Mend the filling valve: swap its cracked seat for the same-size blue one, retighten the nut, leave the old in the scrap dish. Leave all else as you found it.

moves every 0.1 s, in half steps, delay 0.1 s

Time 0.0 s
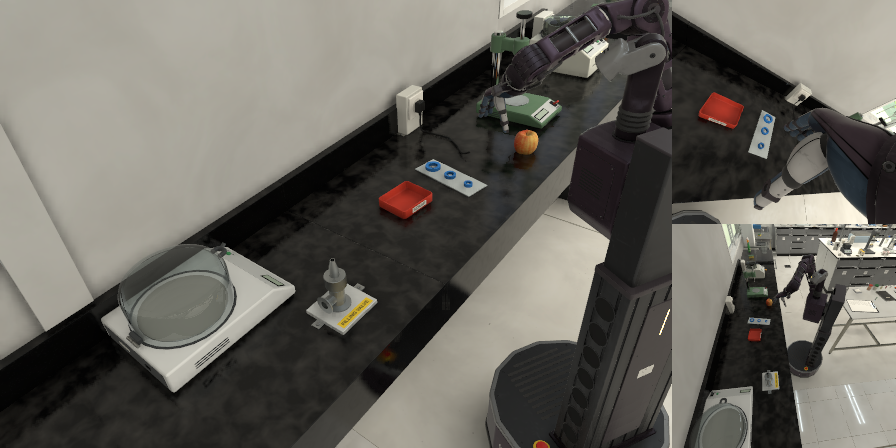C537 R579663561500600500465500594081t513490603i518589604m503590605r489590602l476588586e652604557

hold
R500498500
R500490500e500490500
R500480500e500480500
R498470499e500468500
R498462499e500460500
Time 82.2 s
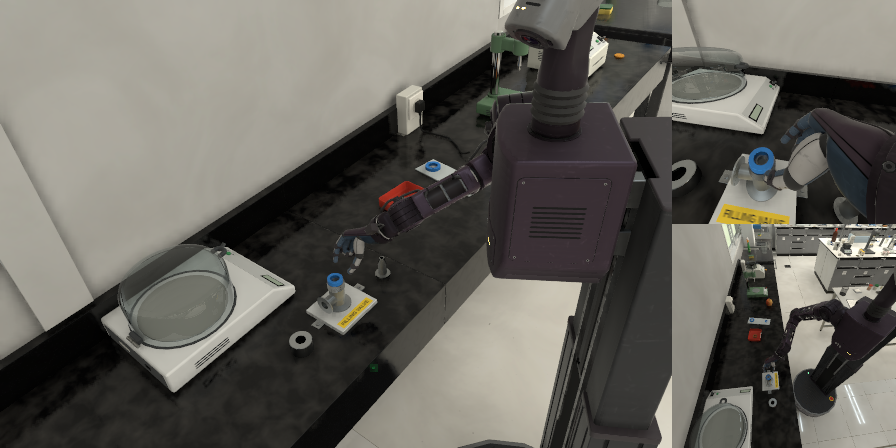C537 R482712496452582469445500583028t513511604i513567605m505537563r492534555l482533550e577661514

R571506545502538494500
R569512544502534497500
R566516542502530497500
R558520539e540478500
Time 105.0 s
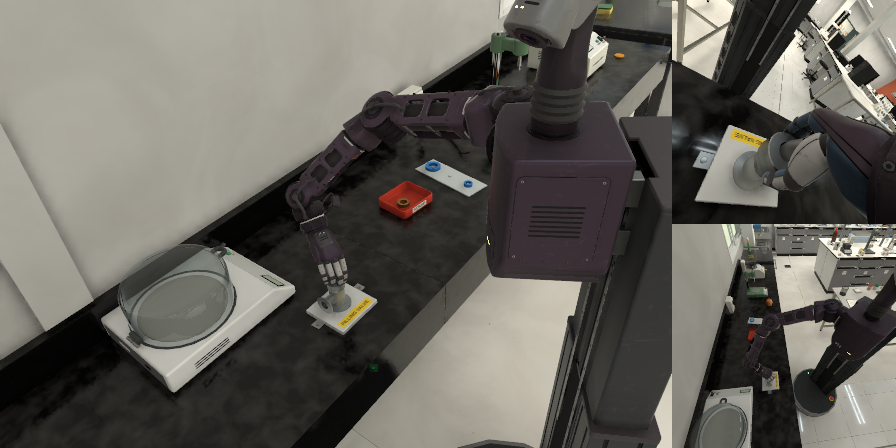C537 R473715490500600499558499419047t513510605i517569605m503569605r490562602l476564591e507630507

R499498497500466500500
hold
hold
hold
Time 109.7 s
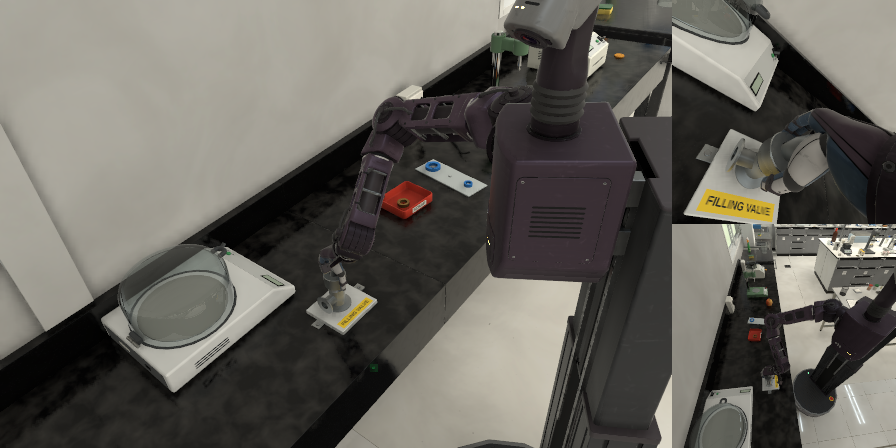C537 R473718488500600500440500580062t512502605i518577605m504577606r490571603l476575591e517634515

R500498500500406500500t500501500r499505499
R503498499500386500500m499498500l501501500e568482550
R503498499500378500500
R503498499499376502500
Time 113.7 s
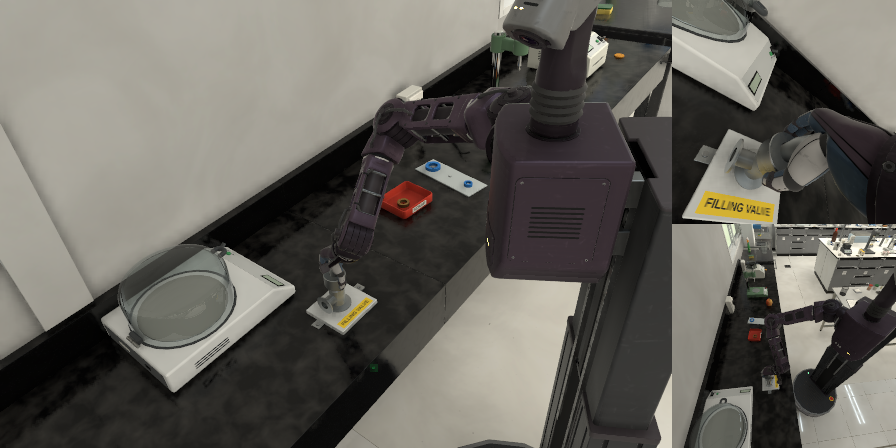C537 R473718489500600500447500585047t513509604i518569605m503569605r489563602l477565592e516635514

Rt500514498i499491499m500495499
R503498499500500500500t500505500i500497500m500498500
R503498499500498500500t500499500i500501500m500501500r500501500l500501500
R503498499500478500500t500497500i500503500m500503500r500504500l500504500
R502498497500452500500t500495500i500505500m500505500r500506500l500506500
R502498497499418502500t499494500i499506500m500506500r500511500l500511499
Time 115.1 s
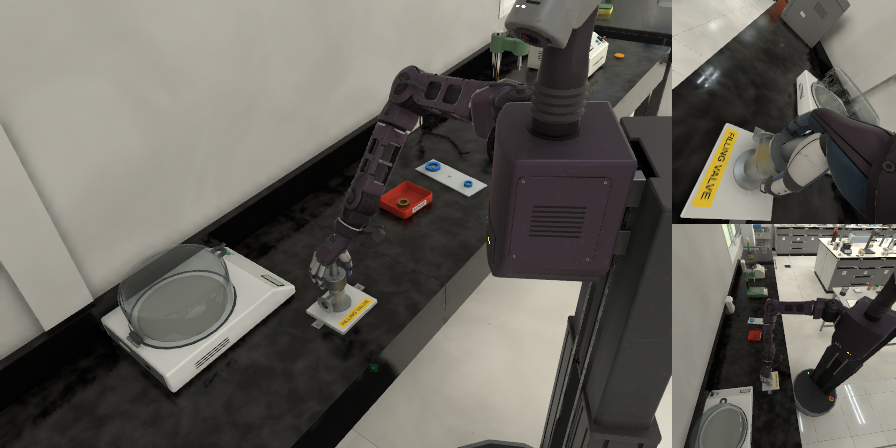C537 R473718489499600500425499434060t513503605i518576605m503576605r489575602l477576591e525622524

R501498498498376499500e468530475
R504500500501376498500l500501500
R505500503504378498500t500505500i500495500m500495500r500495500l500496500
R502498501501378498500l500494500
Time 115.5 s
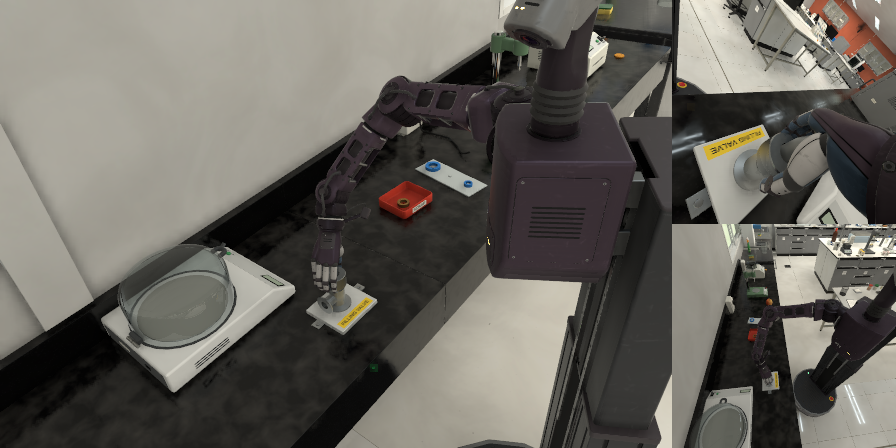C537 R474718489499600500498500400058t513504605i518575605m503574605r489575602l477576591e517627517

R499498497501378498500i500495500m500495500r500495500l500495500
R499498497501388498500t500504500i500495500m500499500r500495500
R499498497501404498500t500499500i500499500r500495500l500498500
R501500498500440500500t500514499i499493500m500496500l500497500
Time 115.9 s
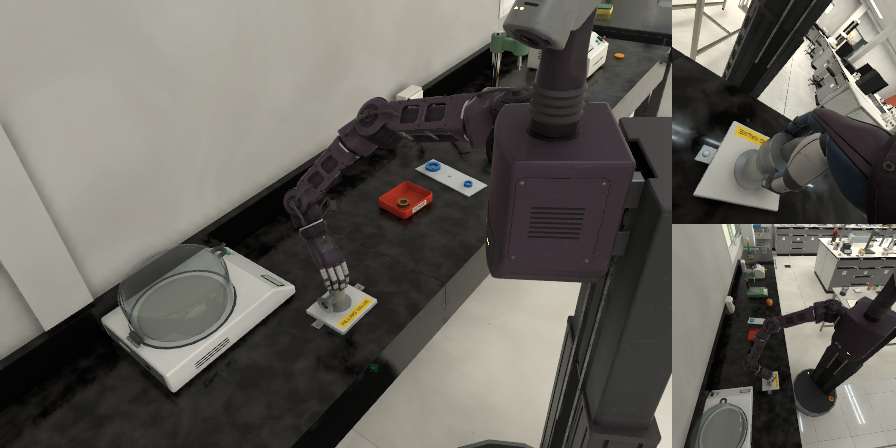C537 R473718489500600500566500425051t513507605i518570605m503571605r489568602l477570592e505631505

R502500497500478500500t501528495i499486499m500492499
R502500497500522500500t502538490i499480497m500490498
R500500496501558498500t502536490i500481497
R502500494500590500500t502533491m501489498r500497500l500497500
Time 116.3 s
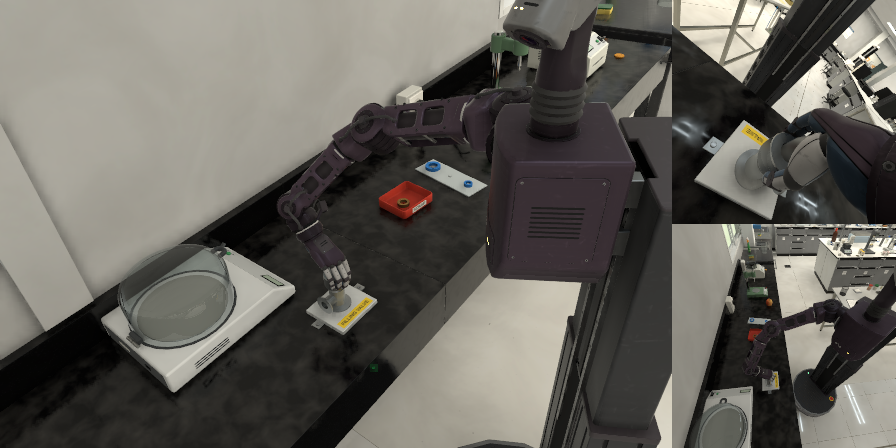C537 R473718490500600499561499421046t513510605i518569605m503570605r489566602l477567592e506631505

R502500494502610501500t502528493i499483497m501490498
R502500494500620500500t501523496i499486498m500492499
R500498496500622500500t501517497i499489499m500494499
R499498494499624502500t501513498i499492499m500495499
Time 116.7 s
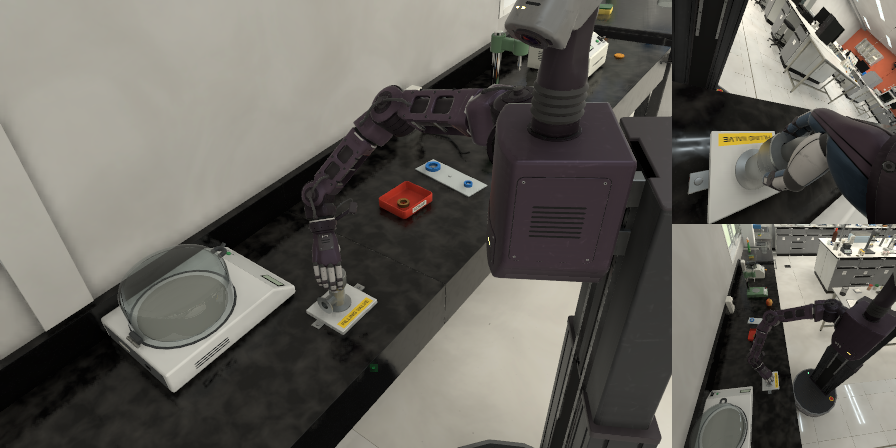C537 R474718489500600500489500401047t512509605i518569605m504570605r489564602l477564592e518627518

R498500496499624502500t501510499i499494500m500496500
R498498496499622502500t500509500i499495500
R497498498499622502500t501514499i500493500r501499500
R497498498499624502500t502519498i500491499m500495499r501498500e508494505
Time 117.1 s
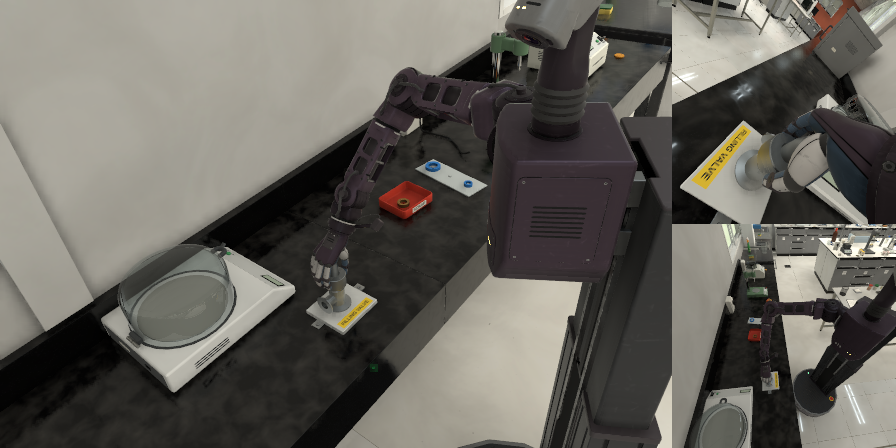C537 R473718488500600499419499441048t512508605i518568606m503569606r489563602l477564592e525621524

R497500501500622500500t502523497i500489499m500494499e517526504
R499500502502622497500r500498500
R499500502502622497500t503521497i499490499e486544481
R500500500503622499500t502520497
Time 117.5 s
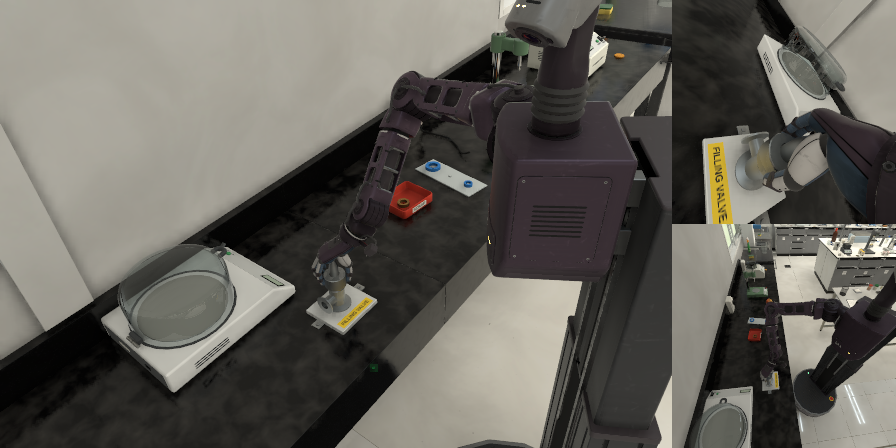C537 R473718488500600499402500520047t513509605i519569606m504569606r490563602l477564592e525627523

R500500500503618499500r500497499e458544459
R502500501503606499500t501519497
R502500501503584499500r500498500
R503500499502550501500e479516477
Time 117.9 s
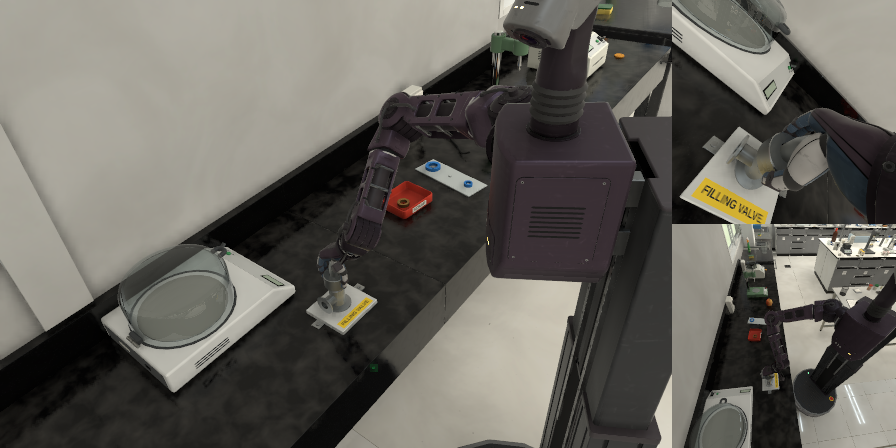C537 R473718489500600500439500579047t514509605i518569606m503569605r489562602l477564592e518635516

R503500499500520500500t500519497
R503500499500504500500
Rt499518498i499490499r500499500
hold
Rt499509499i499495499m500497499
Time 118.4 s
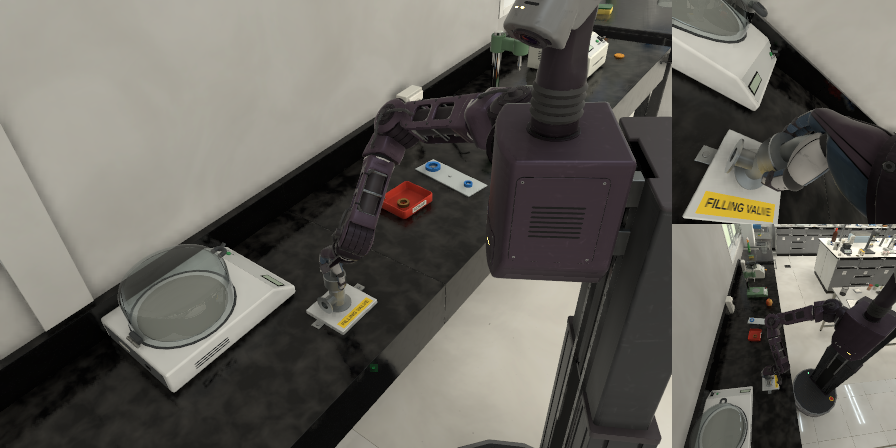C537 R473718489500600500447500585048t514509605i518569606m503569605r489563603l477564592e517635514

R503500499501500498500t501500500i500499500m500499500r500499500
R503500499500488500500t500498500i500502500m500502500r500502500l500502500
R501498498500466500500t500496500i500504500m500504500r500505500l500505500
R501498498500434500500t499494500i500506500m500507500r500512500l500511500
R499498497500404500500t498495500i500505500m500505500r500512500l500511499
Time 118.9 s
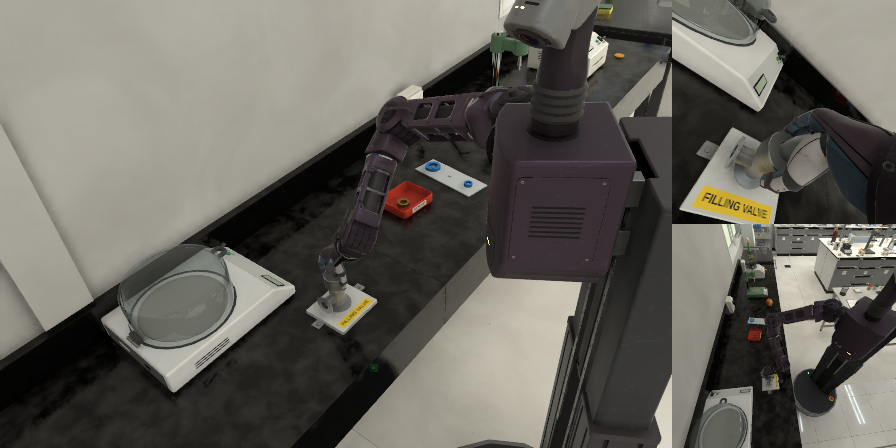C537 R473719489500600500431500572056t514505605i518573606m503574605r489568603l477571592e519634517

R502500497500384500500t498498500i499502500m500502500
R502500497500376500500e561470546
R502498497499374502500
R501496498499374502500
